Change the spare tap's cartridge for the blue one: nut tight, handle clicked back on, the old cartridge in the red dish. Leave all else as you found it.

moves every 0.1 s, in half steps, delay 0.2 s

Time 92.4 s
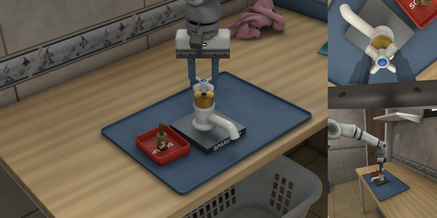C533 R516646494500600500401500510035e584557437

hold
hold
R500496500500500500521
hold
hold
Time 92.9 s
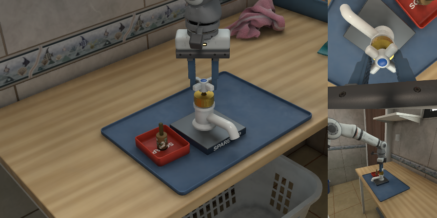C533 R516646494500600500401500510035e584556437

hold
hold
hold
R500494500
R500482500
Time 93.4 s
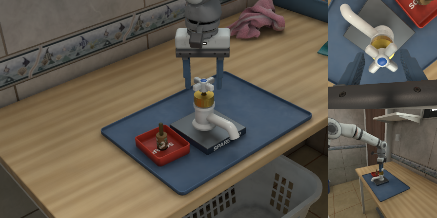C533 R516645494500600500401500510056e584556437

R500460500
R501436498
R500418500
R500414500
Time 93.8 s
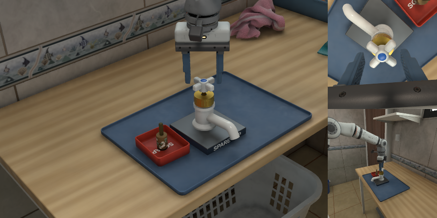C533 R516640494500600500401500510056e585556437

R502426501
R500446500
R500470500
hold
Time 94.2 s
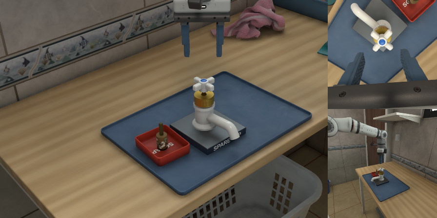C533 R516624494500600500401500510056e587553435

R500498500
hold
hold
hold
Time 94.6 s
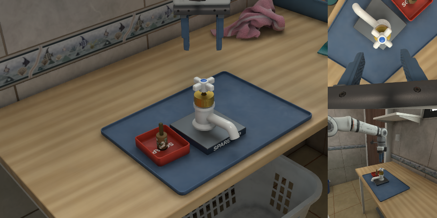C533 R516621494500600500401500510056e587553434

hold
hold
hold
hold
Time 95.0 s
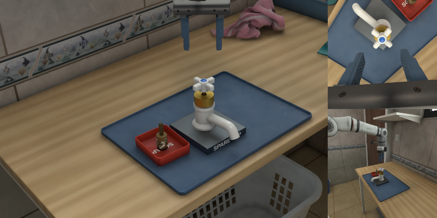C533 R516621494500600500401500510056e587553434

hold
hold
hold
hold
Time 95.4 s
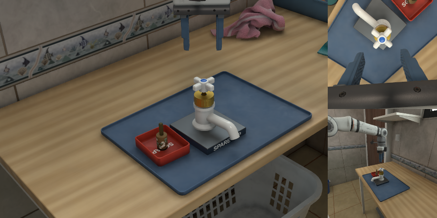C533 R516621494500600500401500510056e587553434

done
